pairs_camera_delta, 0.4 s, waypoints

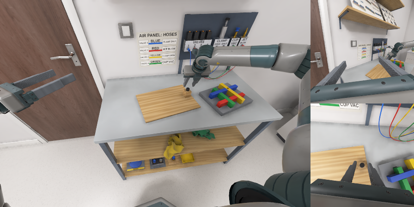R 211 -120 786, -1 33 95, 100 -2 2, 44. L -339 -100 449, 50 -56 66, 86 22 -47, 128. Base. Camera 584, 0 -70 -71

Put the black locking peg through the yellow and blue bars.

R: position x=+1 y=+22 z=+28 rotation rx=+0.4 ry=+0.3 rz=+0.4 | L: position x=+0 y=+0 z=+0 rotation rx=+0.1 ry=+0.0 rz=+0.0 | base forward=+0 left=+0 turn_left=+0.0
